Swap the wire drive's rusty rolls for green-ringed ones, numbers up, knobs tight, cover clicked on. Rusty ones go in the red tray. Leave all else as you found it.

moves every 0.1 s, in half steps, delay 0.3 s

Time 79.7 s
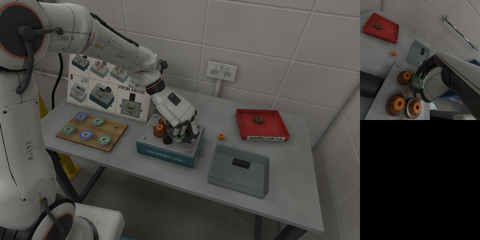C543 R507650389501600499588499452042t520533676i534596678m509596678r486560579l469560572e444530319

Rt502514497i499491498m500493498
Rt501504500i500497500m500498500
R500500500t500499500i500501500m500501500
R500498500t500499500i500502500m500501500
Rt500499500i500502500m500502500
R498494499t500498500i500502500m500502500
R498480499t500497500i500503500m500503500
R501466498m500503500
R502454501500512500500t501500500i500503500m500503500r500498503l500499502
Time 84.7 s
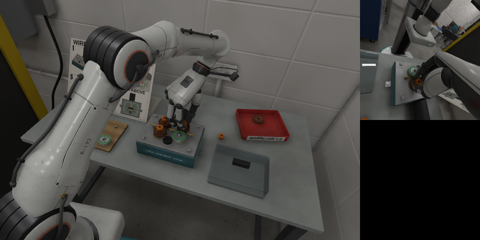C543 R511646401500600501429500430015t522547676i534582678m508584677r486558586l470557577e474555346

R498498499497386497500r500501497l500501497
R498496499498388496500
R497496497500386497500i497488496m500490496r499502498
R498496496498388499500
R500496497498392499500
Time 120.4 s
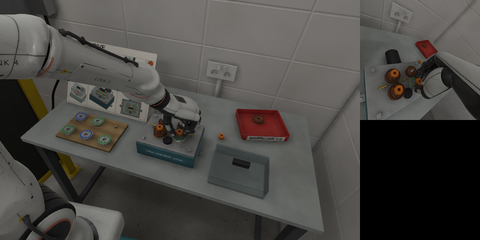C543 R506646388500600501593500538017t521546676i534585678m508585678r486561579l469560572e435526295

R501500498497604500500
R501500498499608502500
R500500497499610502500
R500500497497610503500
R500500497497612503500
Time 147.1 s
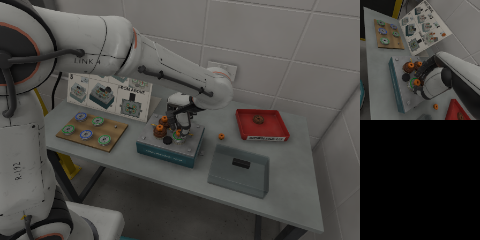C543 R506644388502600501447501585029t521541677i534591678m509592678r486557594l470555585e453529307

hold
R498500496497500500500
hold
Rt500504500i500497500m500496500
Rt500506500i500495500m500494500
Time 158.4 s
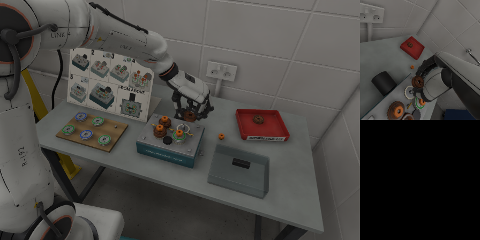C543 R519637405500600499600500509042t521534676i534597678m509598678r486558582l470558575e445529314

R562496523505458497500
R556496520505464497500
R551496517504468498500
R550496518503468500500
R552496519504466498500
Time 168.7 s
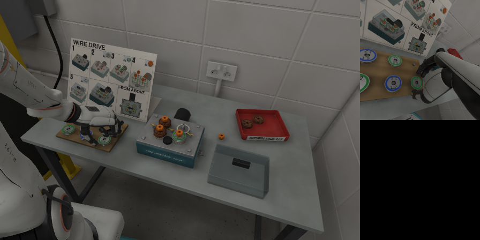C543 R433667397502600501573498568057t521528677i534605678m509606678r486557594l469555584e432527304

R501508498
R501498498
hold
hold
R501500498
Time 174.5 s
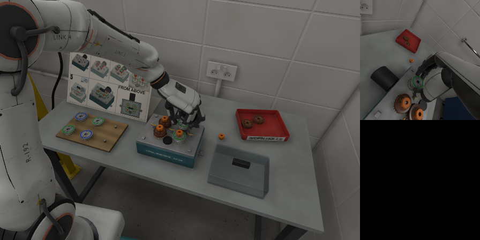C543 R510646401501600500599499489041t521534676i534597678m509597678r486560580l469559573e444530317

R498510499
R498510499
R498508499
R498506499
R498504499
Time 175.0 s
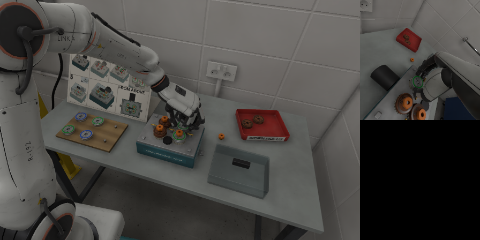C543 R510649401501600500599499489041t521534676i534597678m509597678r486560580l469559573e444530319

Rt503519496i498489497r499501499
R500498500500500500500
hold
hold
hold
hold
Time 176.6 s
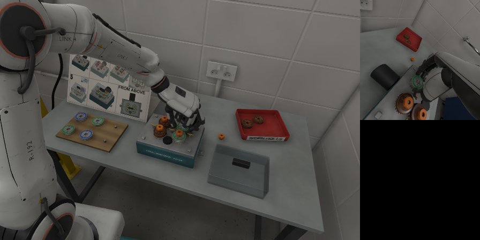C543 R510650401501600499599499489046t521532677i534599678m509599678r485561580l469559572e445530319

R493452496500526500500r501499502l500497504
R485456493500552500500r501497509l500497508
R478474492500578500500r501498506
R474492491499594502500t501500500l501500503
R469502490497604500500r500500503l501500502
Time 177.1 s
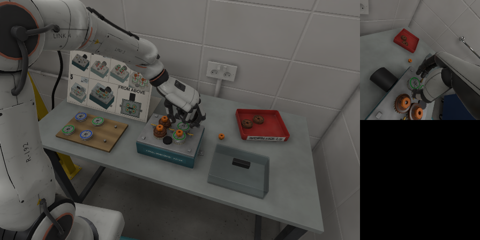C543 R510642401501600500598499480052t521530677i534603678m509603678r486560581l469558574e443530317

R465504489496612502500l501500502
R465504489497614503500
R466504488497614503500r499500503l501500503
R467502486495612503500r499500503
R467502486495614503500
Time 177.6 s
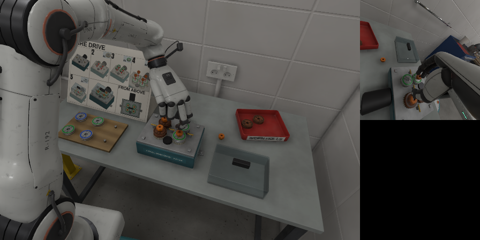C543 R502639398502600500546499411052t521529677i534603678m509603678r486558589l469556581e449537335

R469504487496610505500r500499502l500500501
R470504486498606506500
R478516489498580506500
R486534491501546506500
R494534495502520504500
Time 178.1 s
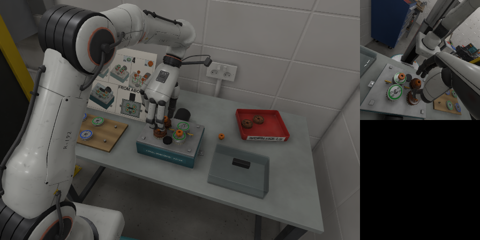C543 R492640395499600496443497418052t521529677i534603678m509603678r486557593l470556584e461545342

R498516496
hold
hold
R500500497
hold
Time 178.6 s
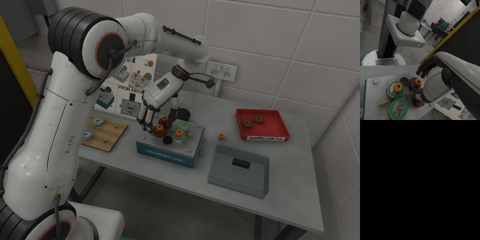C543 R489646394495600496415494448052t521529677i534603678m509603678r486557593l469556584e465545339

R500500497
hold
R500500497
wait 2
Rt500501500i500498500m500498500
Rt500505500i500494500m500494500
Ri500494500
Rt500505500i500493500m500494500
Rt500504500i500493500m500494500
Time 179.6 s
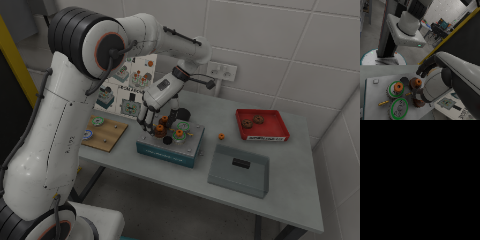C543 R489646394495600497415494447052t521529677i534603678m509602678r486557593l469556584e465545339

Rt500504500i500493500m500494500
Rt500504500i500493500m500494500
Rt500505500i500493500m500494500
Rt500505500i500493500m500494500
Rt500505500i500493500m500494500
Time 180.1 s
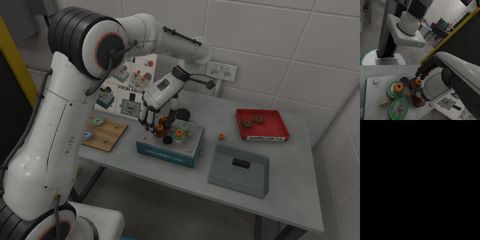C543 R489646394495600497415494447034t522536677i534592679m509593678r486557593l469556584e465545339

Rt499505500i500493500m500494500
Rt499505500i500498499m500499499
Rt500502499i499496498m500497498
Rt501511497i498492497m500493497r500501498l501500498
Rt502520494i497487496m500488495r500500496l501501496
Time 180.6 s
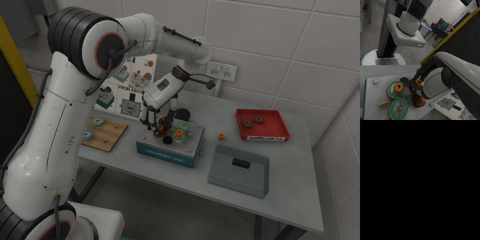C543 R489646394495600497415494447020t522543677i534583679m509585679r486557593l469556584e465545339

Rt502525492i497485495m499487494r500500496
Rr500500496l501501496
Rr500500496l501501497
R498498499r500501496l501501497
R498498499500474500500r500501496l500501497
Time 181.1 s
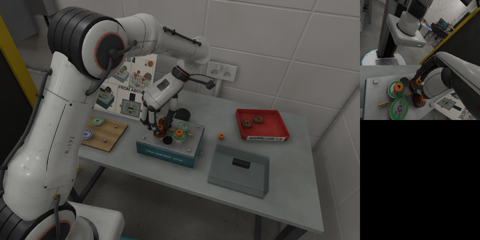C543 R489646394495600497415494447016t522545676i534582679m509583678r486557590l470557581e465545339

R498498499501430498500
R497498500501400498500r500501496l500501497
R497498500498390499500
R497496500498388499500m500488495r500501497l500501497
R496496499498386499500r499502498l500501497
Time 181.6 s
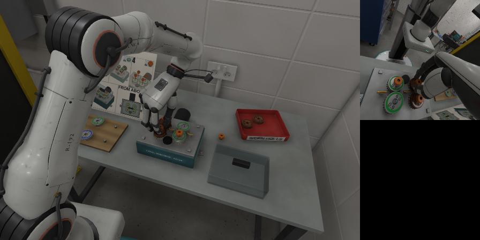C543 R489646394496600497438495421015t522545676i534581678m508583678r486558584l470558576e463545341

R496496499497388497500
R497496497498388496500
R497496497500386497500r500502499
R498496496500388500500
R498496496500390500500
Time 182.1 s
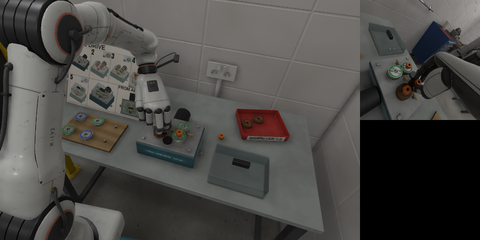C543 R489646394502600495539495408015t523545676i534581678m508583678r486560580l469560572e448539339

R498496496501392498500
R497496495501396498500
R498496493501404498500
R499496494503412500500
R499496494503422500500
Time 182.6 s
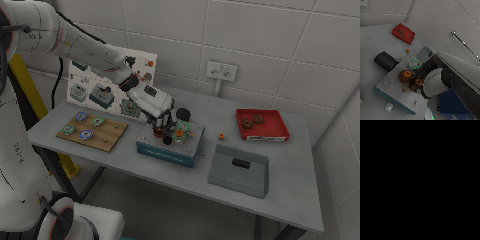C543 R489646394505600499599495489015t523545676i534581678m508583678r486561580l469560572e438528312

R498496493503430500500
R498496493502440501500
R499496494502452501500t499523492m500489495
R499496494503464500500
R499496494503474500500
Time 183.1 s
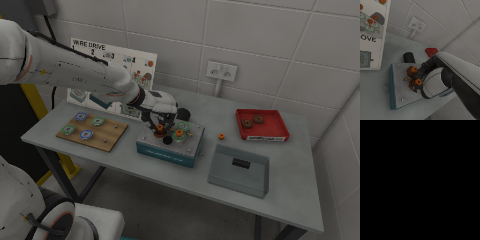C543 R488646394505600503579495561015t523546676i534582679m508583678r486561580l469560572e433526289

R501498496502478501500
R501498496502480501500
R501496496502484501500
R501498496500484500500
R501498496500484500500
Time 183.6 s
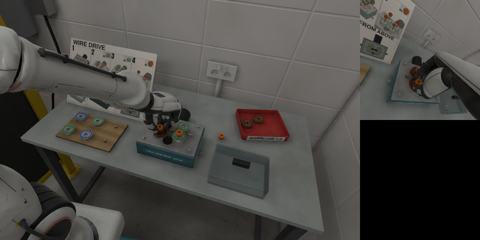C543 R488646394503600504557494582015t522546676i534582679m509584678r486561580l469560572e431527286

R501496496500484500500
R501496496500484500500
R501496496502488501500
R503496497502494501500
hold
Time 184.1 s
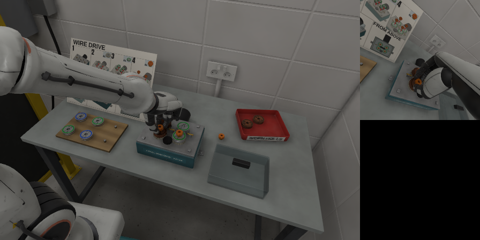C543 R488646394503600505544494590015t522546676i534582679m509584678r486561580l469560572e430527287

hold
R501496498500502500500t500517495i497489496m500490496
R501494498500504500500t500506499i499496499m500497499
R501492496500510500500t500499500i500501500m500501500
R501492496500514500500i500501500m500501500
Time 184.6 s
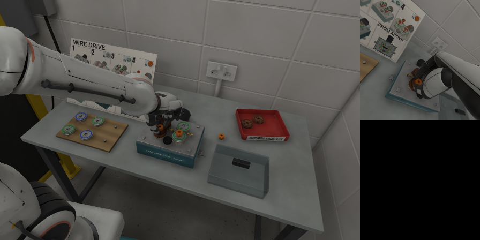C543 R488646394503600506540494591015t522546676i534582679m509584678r486561580l469560572e430526287

R500492497500514500500t500498499i500501499m500501499
R501490498500516500500t500498500i500501499m500501499
R501492498500518500500t500495500i499506499m500506499r500499502l500499502
R500494500500518500500i499509499r500500505
R500496500500518500500t500498500i499507500m500504500r500499506l501497507
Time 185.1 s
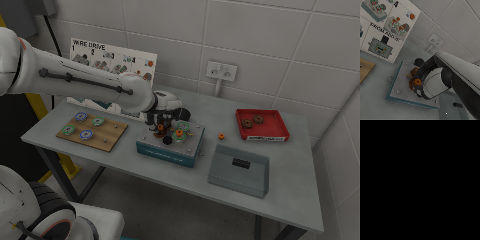C543 R488645394503600506549494587021t522544676i535585679m509587679r486561580l469560572e430527286

R500498500498520499500t499501500i500502500r500495507l501498504
R500498500497526500500r500496506l501498508
R500498500500532500500r500498506
R500498500500538500500r500501505l501499506
R500500500498554499500r500500503
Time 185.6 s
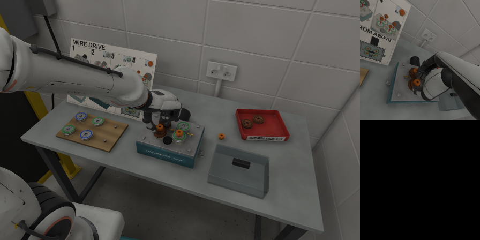C543 R488644394504600505565494576030t522540676i534592678m509592678r486558587l469557578e430527284

R502500501498568499500r500500502
R500500503498576499500
R499500502497582500500
R499502502497588500500
R499504502497596500500
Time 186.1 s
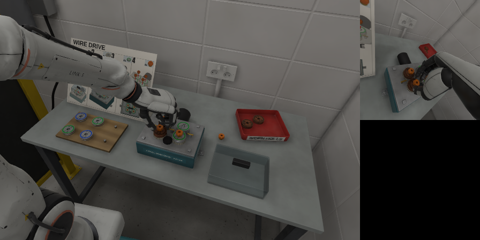C543 R489643394505600503593494535029t521541676i534592678m509592678r486557593l470555584e434526289

R500504500496602502500
R500504500496606502500
R498504499497612503500
R498506499497612503500
R501504498497610503500
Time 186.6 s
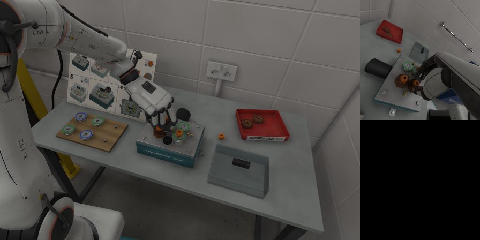C543 R489643394506600499585494448029t521541676i534592678m509592678r486557594l470555584e438529316

R501504498499612504500
R500504497501612506500
R500504497502612504500
R500502497502610504500
R500506497502610504500
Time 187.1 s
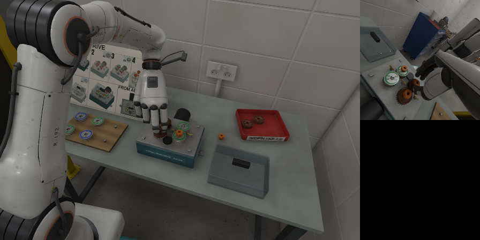C543 R489643394502600494495494400029t521541676i534592678m509592678r486557594l470555584e450541341

R500514497505602504500
R500510497505566504500
R498500499505524504500
hold
hold
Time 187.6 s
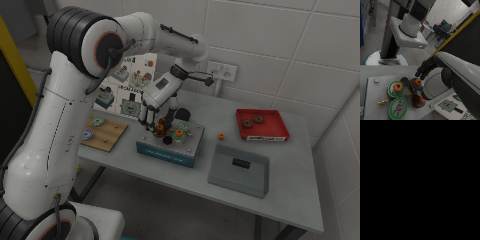C543 R489646394496600495414494450029t521541676i534592678m509592678r486557594l470555584e464545340

hold
hold
hold
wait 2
Rt500504500i500495500m500495500
hold
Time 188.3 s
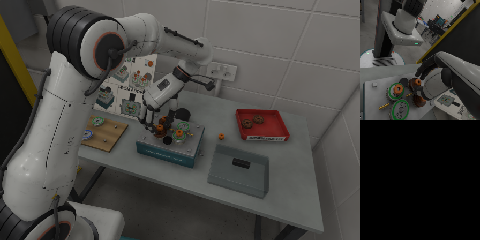C543 R489646394495600497412494453029t521541676i534592678m509592678r486557594l470555584e465544338

Ri500495500m500494500
Rt500498500i499495500m500494500
Rt500498500i500495500m500494500
Ri500495500m500498500
Rt500501500i500499500m500498499
R501498498t501506499i499498499m500497498r500500499l500500499
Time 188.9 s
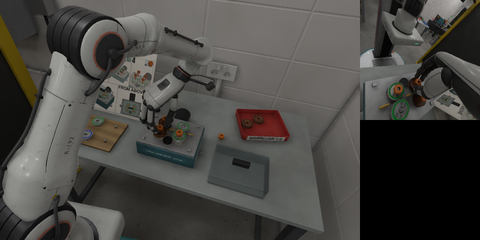C543 R489646394495600497412494453021t521542677i534585678m509585679r486557594l470555584e465544338

Rt501511497i499496498m500494497r500500496l500500496
Rt501510498l501501496
R500498500500480500500i499495499m500494498r500500496l501501496
R498498499500438500500r500500496l501501496
R498498499501404498500t500509498m499493498r500500496
R497498500501392498500t500510497i499494498m499493497r500501496l500501497
R497498500498388499500t500512497i499493498m499492497r500501496l500501497
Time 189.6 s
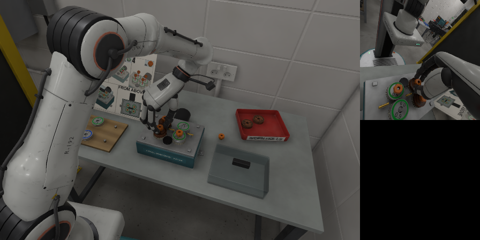C543 R488646394494600497415494448018t522544676i534583678m509583678r486557590l470556580e465544339

R497498500497390497500i499493497r500501496l500501497
R497498500497390497500r499501496l500501497
R497498500500390497500t500512497l500501497
R497496500500388497500
R498496499500390497500r500502498l500501499
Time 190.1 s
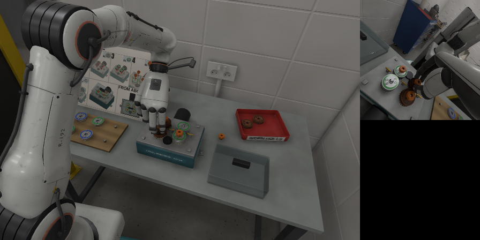C543 R489646394499600495497495400017t522544676i534583678m508583678r486558583l470558575e452542342

R497496497500388497500
R497496497501392498500
R497496497501394498500
R497496497503402500500
R498496496503406500500
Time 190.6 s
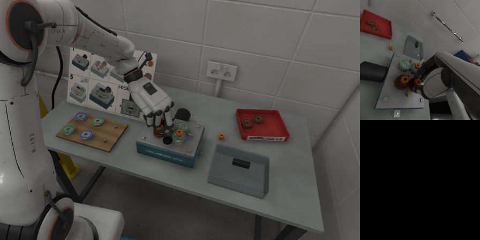C543 R489646394505600497585494448017t522544676i534583678m508582678r486560580l469559572e440531322

R498498496503416500500
R497498495503424500500t499513497r499501499
R497498495502432501500
R498498496502446501500
R498498496504458501500
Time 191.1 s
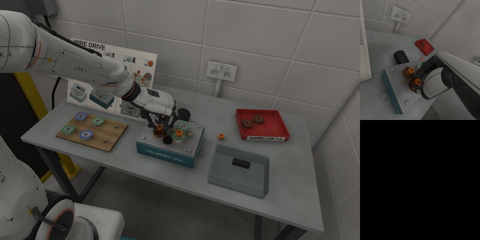C543 R489646394505600501593494537017t522544676i534583678m508582678r486560580l469559572e435526294

R498498496504468501500
R498498496502476501500
R498500496502478501500t499511497m500491496r500501500
R497500497502482501500
R498498496502484501500
